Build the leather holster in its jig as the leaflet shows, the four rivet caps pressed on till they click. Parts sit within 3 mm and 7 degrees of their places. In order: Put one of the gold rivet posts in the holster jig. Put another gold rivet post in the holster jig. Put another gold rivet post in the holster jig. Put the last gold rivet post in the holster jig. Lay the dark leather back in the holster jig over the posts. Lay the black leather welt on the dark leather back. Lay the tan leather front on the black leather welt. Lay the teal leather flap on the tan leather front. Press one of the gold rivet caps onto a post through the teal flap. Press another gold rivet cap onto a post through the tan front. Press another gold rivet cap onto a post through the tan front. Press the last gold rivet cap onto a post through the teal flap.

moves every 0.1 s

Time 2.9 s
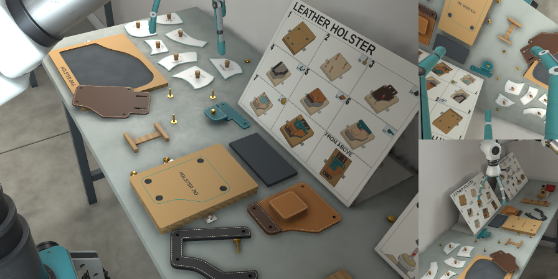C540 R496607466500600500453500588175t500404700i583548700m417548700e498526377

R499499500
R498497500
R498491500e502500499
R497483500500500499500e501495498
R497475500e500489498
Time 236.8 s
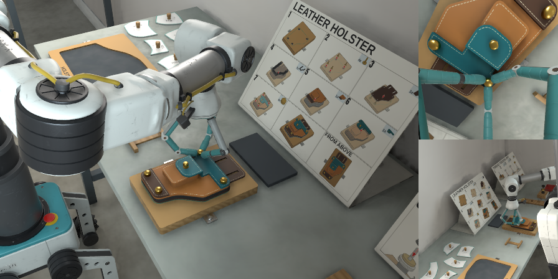C540 R496671434499600500439500579012t500488666i511506667m489506667e456583357

Rt500498500i502501500m499501500
Rt500498500i502501500m498501500
Rt500497500i503502500m497502500
Ri502501500m498501500
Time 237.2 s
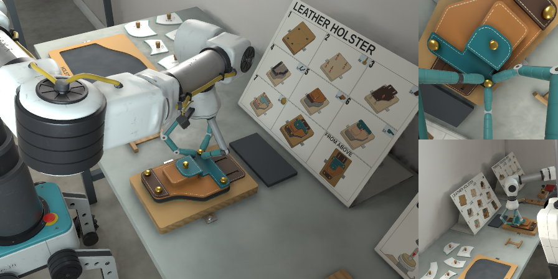C540 R496671434499600500439500579017t500485666i514507667m487507667e456583357

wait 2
R499498501
R499496501
R499493501
R499490500m499501500
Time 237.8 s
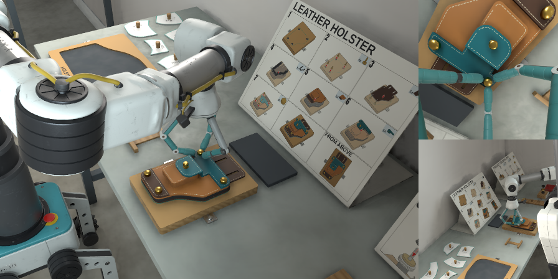C540 R496671434499600500439500579020t500484666i515508667m486508667e456583357

R499489500t500499501i500501500
R499491500
hold
hold
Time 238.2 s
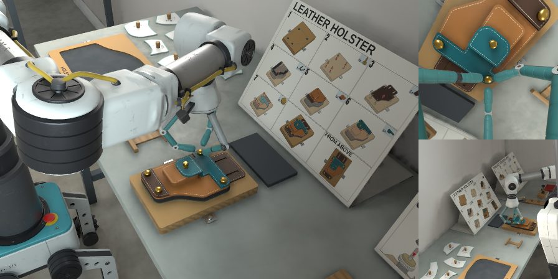C540 R497668434499600500439500579021t500483667i515509667m485509667e455582357

Rt500502500i498499500m502499500
Rt500505500i496498500m504498500
hold
Rt500505500i496498500m504498500
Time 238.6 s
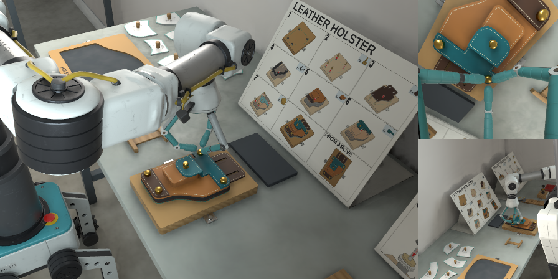C540 R496668434499600500439500579013t500488667i511507667m489507667e455582357

Rt500505500i496498500m504498500
Rt500505500i496497500m504498500
Rt500505500i496497500m504497500
Rt500505500i496497500m504497500
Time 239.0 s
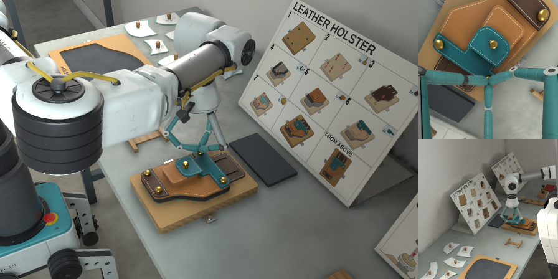C540 R496668434499600500439500579001t500494667i506504667m493504667e455582357

Ri496498500m504497500
R499501501t500501500i499500500m501500500
R499503501t500503498i496498498m503498498
R498505501m504498498
R498505500
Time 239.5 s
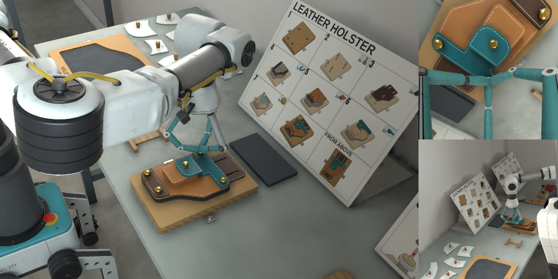C540 R497669434499600500439500579000t500496667i505504668m494504668e455582357

Rt500505497i494496496m506496496
Rt500507497i492495495m508495495
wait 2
R498506501t500510494i487493492m513492492
R498509501t500514491i482489488m518489488
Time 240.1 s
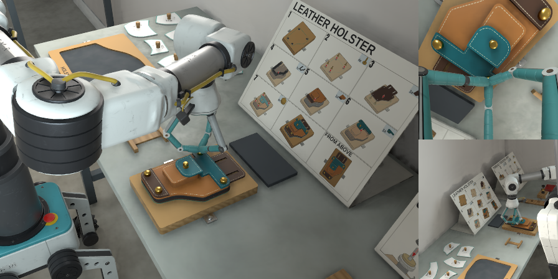C540 R497669434500600500439500579000t500496666i505503667m495504667e455582357

R498512501i482489487m518489487
R498514500t500514492
R498515500
R498517500i483489490m517489490
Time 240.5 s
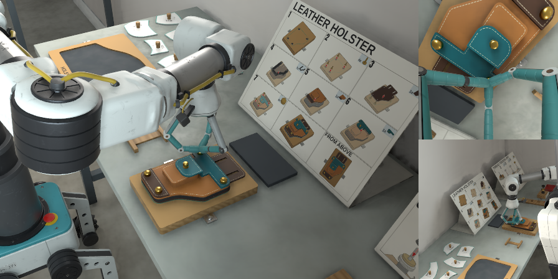C540 R497670434500600501439499579000t500497663i504503664m496503664e455582357

R498517501
hold
R497517500
R497517500
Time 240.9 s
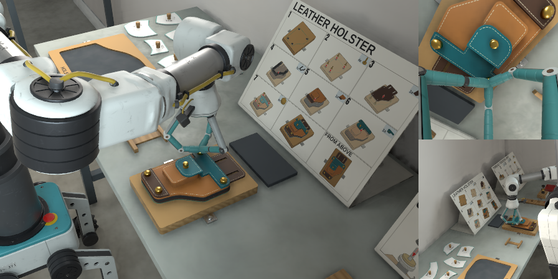C540 R497670435500600501439499579000t500497662i505503663m496503664e455583357

hold
hold
R497517499
R496517499
R495517498
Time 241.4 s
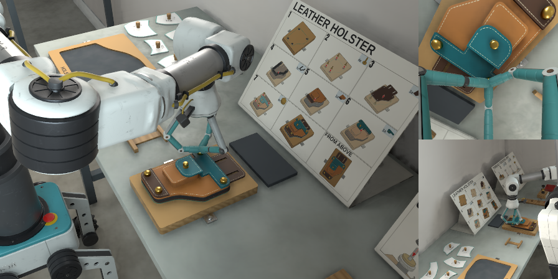C540 R497670434500600501439499579000t500497662i505503663m496503663e455583357

hold
R495518499
R495518500
R495519501
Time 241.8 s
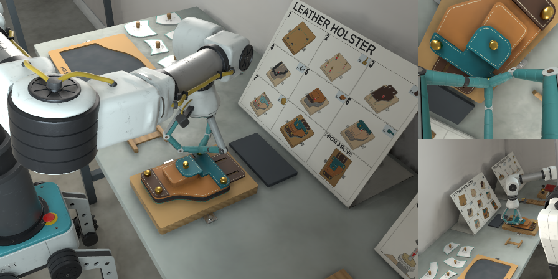C540 R497670434500600501439499579000t500497662i505503663m496503663e455582357

R496519501i483490492
R498520501m517490492
R499520499
R498520498
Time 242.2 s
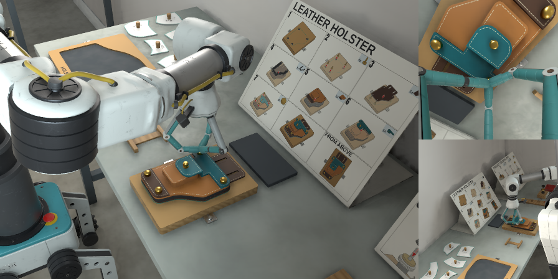C540 R497670434500600501439499579000t500497662i505503663m496503663e455583357

R497521497
R496521498
R496521499
R496521500
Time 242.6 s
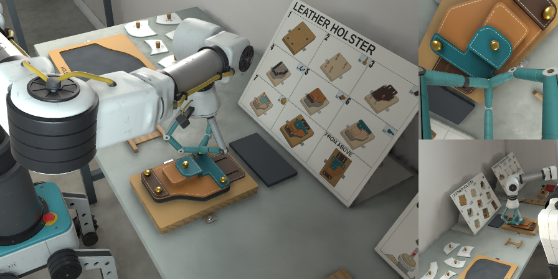C540 R497670434500600501439499579000t500497662i505503663m496503663e455583357

hold
hold
R496516500t500511497i486491495m514491495
R497511500t500509498i488492496m512492496
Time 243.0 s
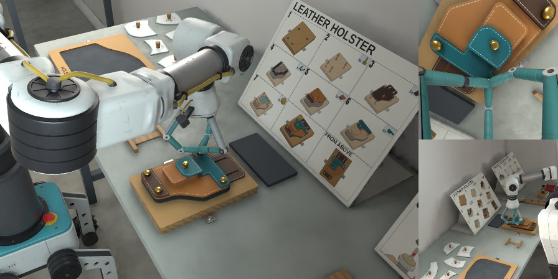C540 R497670434500600501439499579000t500497662i505503663m496503663e455583357

R497505501t500508499i489493497m511493497
R498501501t500507500i490494498m510494498
R498497501i491494498m509494498
R498494501m508495497
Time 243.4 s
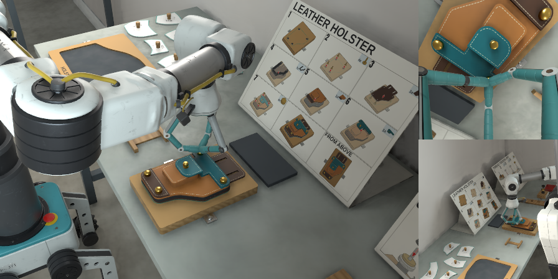C540 R497669434499600500439499579000t500496666i504503666m496503666e455583357

R498492500t500507498i492495496
R499491498
R504491490m508495495
R509493481t500506496
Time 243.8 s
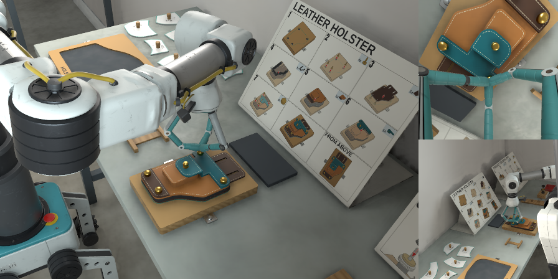C540 R497666433499600500439500579000t500497667i504504667m495503667e455582356

R509496482
Rt500506497i493495496
hold
R500500500t500505497m507495496
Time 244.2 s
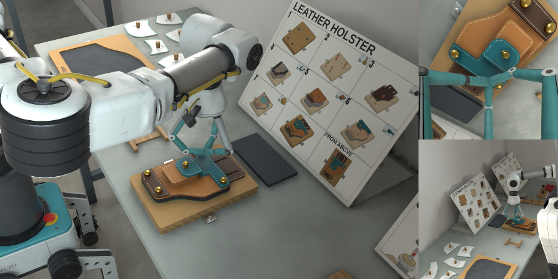C540 R500666429499600500439500579000t500496667i504503667m495503667e452581355

Rt500502500i498498499m502498499
Rt500501499
R499499500i498499499m502499498
R501498497
R504498491
R510499481
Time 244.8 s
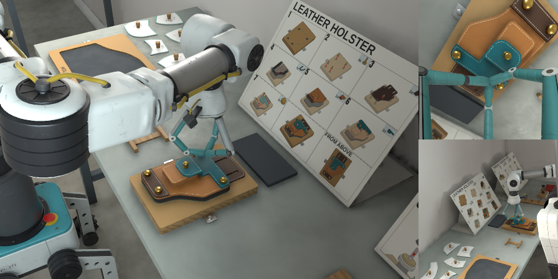C540 R500666428499600500439500579000t500495667i505504667m495504668e452581354

R516499471m503498498
R518500467
R517500469
R512502476
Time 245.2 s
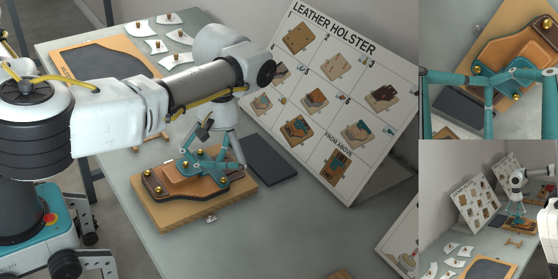C540 R506666417499600500439499579000t500495667i505504667m495504668e448579352

R508503484
R504504491
R502504496
R500504499
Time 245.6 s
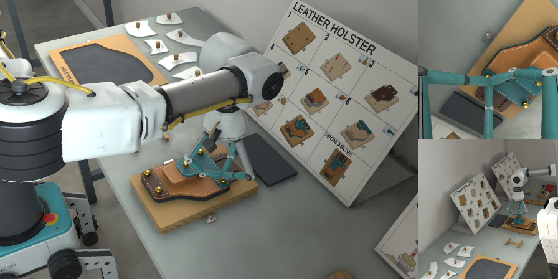C540 R509668413499600500439499579000t500495667i505504667m495504668e447579351

R499504500
R498504501
R499504501
R499503501
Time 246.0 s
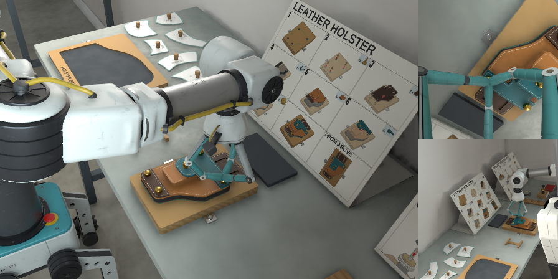C540 R509669413499600500439500579000t500495667i505504667m495504667e447579351

Rt500505498i495496497m506496497
Rt500506497i493495496m508495496
Rt500507497i492495496m508495495
hold
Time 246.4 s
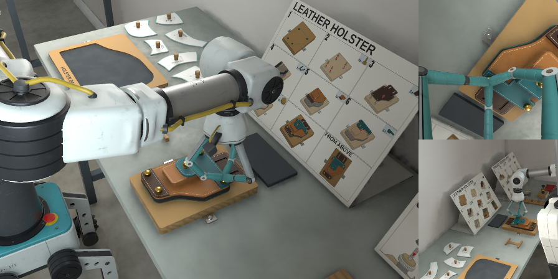C540 R509669413500600500439500579000t500496666i505503667m495503667e447579351

hold
R498496500
R498490501500499500500
R497487502500496500500
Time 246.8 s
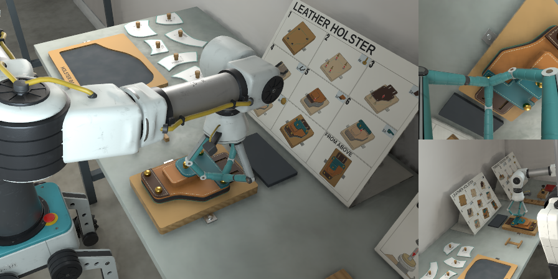C540 R509668413499600500439500579000t500496666i505503667m495504667e447579351

R497488504499493500500i493495496
R495491507499488500500t500501498i497497497m503497497
R494494511498483500500t500493500i504502499m496502499
R492495513498479500500t500488501i509505500m491505500
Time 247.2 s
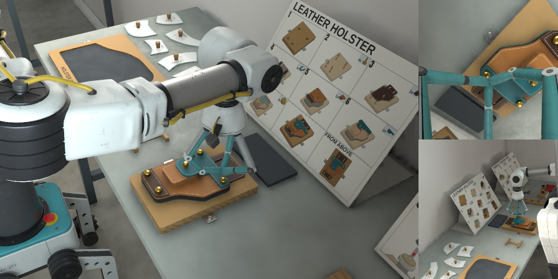C540 R508665415499600499429500571000t500494666i505503666m494503667e448579351

R491496514498478501500t500489502i509505502m491505501
R491497515498477501500i506503501
R491498515498477501500t500498500
R490498515498477501500
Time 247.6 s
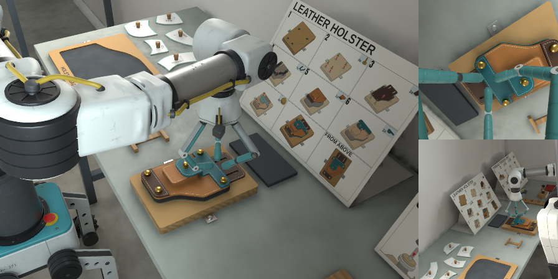C540 R505665419499600496413501549020t500483668i514508667m486508668e450580353

R490498514498477501500
R490499515498477501500
R491499515498477502500
R491499515498477502500
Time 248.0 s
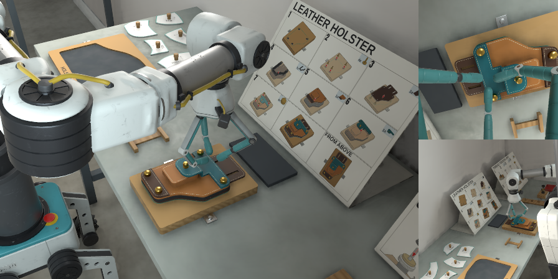C540 R502665424499600494403501524020t500483667i514508667m486508668e453581355

R491499515498477502500
R491499514498477502500
R491499514498477502500
R491499514498477502500
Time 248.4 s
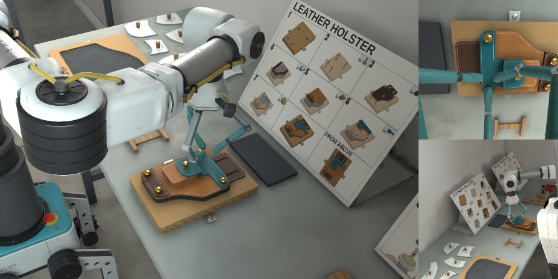C540 R500665429498600491400498497020t500483667i514508667m486508668e457583358

R491499514498478502500e510500509
R492500513498480502500e509500508
R493500511499483502500
R495502507499487502500
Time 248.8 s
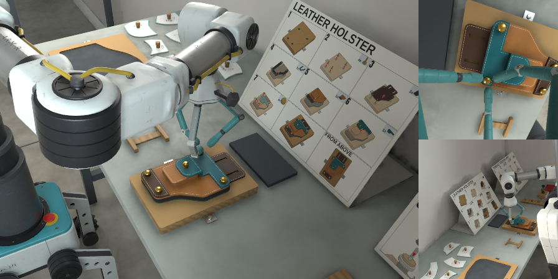C540 R497665433499599489404496473020t500483667i514508667m486508668e460584361

R496503504499492501500
hold
R498500501500499500500
R498499500
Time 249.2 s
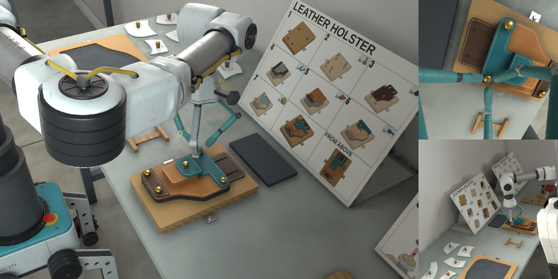C540 R497666434498599488406494466020t500483667i514508667m486508668e461584362

hold
hold
hold
R499503501
R499507501
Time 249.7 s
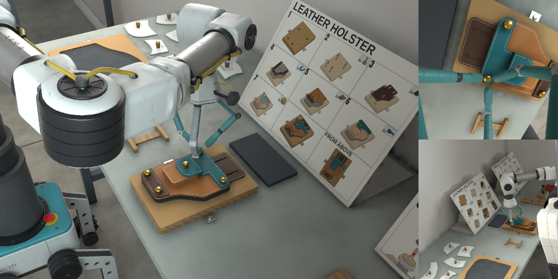C540 R496666434498599488406494466020t500483667i514508667m486508668e461584362

R498510501
R498509500
R498507500
R499505500
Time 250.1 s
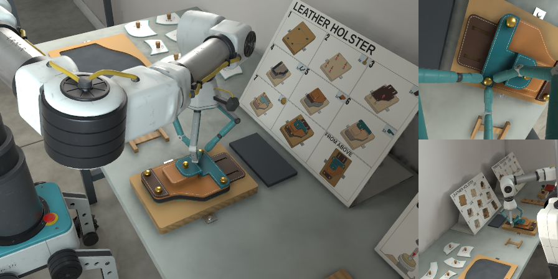C540 R496670434498599488406494466020t500483667i514508667m486508668e461585362

R499503500
hold
R499499500
Rt500503500i498499500m502499500
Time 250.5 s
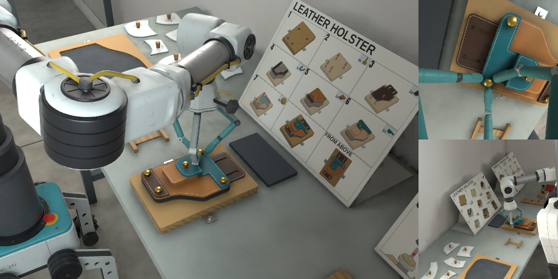C540 R496671434498599488406494466020t500483667i514508667m486508667e461585362

Rt500505500i496498500m504497500
Rt500499500
Rt500498500i496498500m504498500
Rt500504498i497498498m503499498
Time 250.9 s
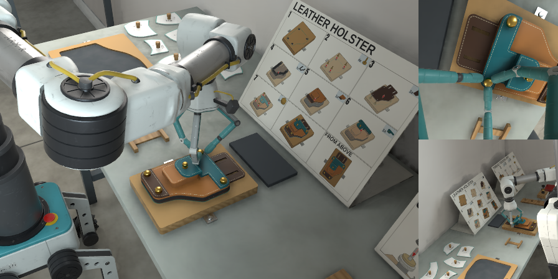C540 R496671434498599488406494466015t500484667i511506667m489506668e461585362

Rt500511495i491495494m510495494
Rt500516491i484491489m516491489
Rt500514491i483491489m518490488
Rm517490488
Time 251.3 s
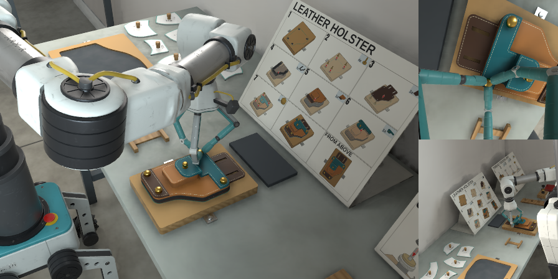C540 R496671433498599488406494466008t500491663i509506666m490506667e461585362

R499499501502500500500t500510495
R499499501504500499500
R499498501506500499500
R498498501506499499500
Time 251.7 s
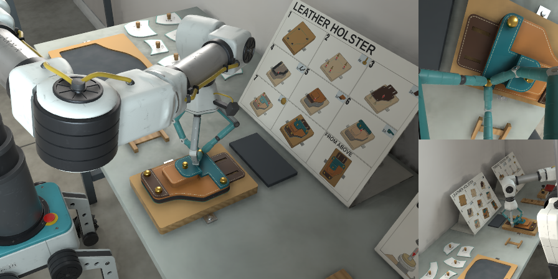C540 R496671434499600493406497466008t500491664i509506666m490505667e459585361

R498498501506499499500
R498498501506500499500m518491487
R499498501506500499500
R499498501507500499500
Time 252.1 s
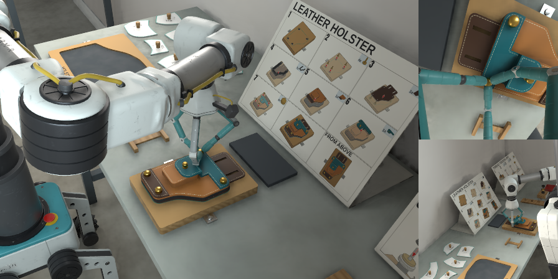C540 R497670434500600498406499465008t500491664i509506666m490505668e456583358

R499498501508500499500
R498498501508500499500
Rt500509496m519491485
R499500501505500499500
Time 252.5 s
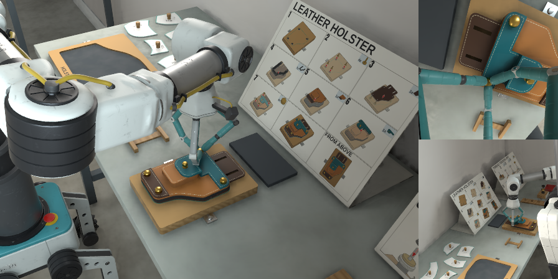C540 R497670434501600503406502465008t500491664i509505665m490505669e454582356

hold
Rt500508496i484492490m519491483
hold
R498501501
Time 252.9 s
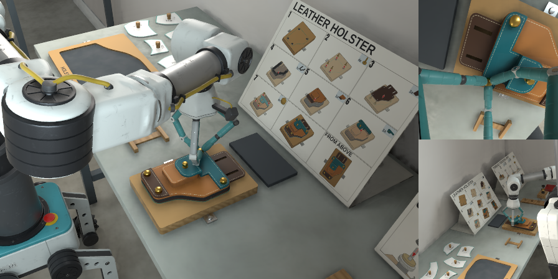C540 R497670434501600504406503465008t500491664i509506665m490506669e453582355

hold
Rt500508497m520491482
hold
R498500501501500500500
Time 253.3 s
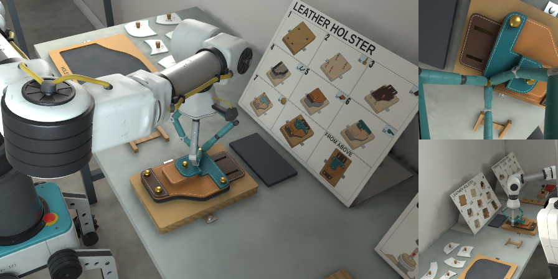C540 R497670434501600504406503465008t500491664i509506666m490506669e453582355

R498500501499500500500
R498500501497500501500
R499499501496501501500t500507498i484493491m521492481
R499499501495501501500
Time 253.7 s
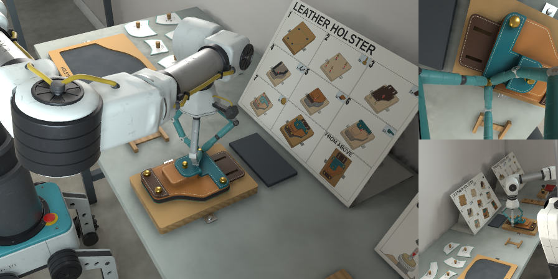C540 R497670434500600500406500465008t500491664i509506666m490506668e455583357

R498498501494500501500
R498498501493500501500i483492490
R498498501493500501500
R498498501494500501500
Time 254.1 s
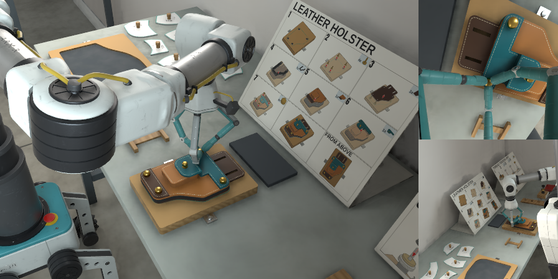C540 R496670434499600492406496466008t500491665i509506666m491506668e458584360

R498498501498500500500
R498498500502500500500
hold
Ri482493490m521492481
